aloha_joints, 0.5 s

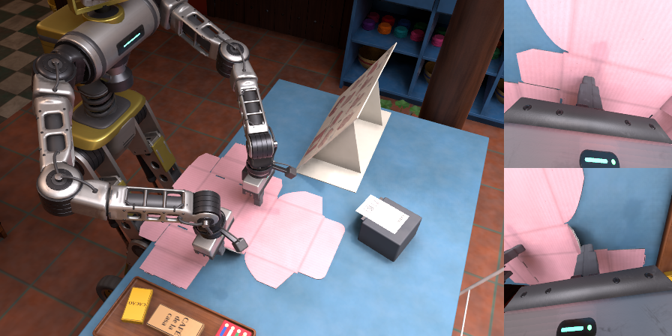R joints 66 53 -80 81 89 -73 28, 489 -283 60, 1 22 -98, -4 -98 -22, 0. L joints 73 -10 -99 43 82 -74 53, 499 -61 15, 0 0 -100, -4 -100 0, 0. Torso joints 420. Base. Camera 826 -891 1023, -28 66 -70, 92 40 1
[1.268, -0.170, -1.719, 0.745, 1.431, -1.293, 0.921, 0.00, 1.161, 0.917, -1.392, 1.417, 1.547, -1.279, 0.490, 0.00, 0.420, 0.000, 0.000, 0.000]

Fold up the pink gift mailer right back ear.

[1.288, -0.124, -1.714, 0.826, 1.429, -1.300, 0.953, 0.00, 1.128, 0.819, -1.403, 1.428, 1.569, -1.188, 0.563, 0.00, 0.421, 0.000, 0.000, 0.000]
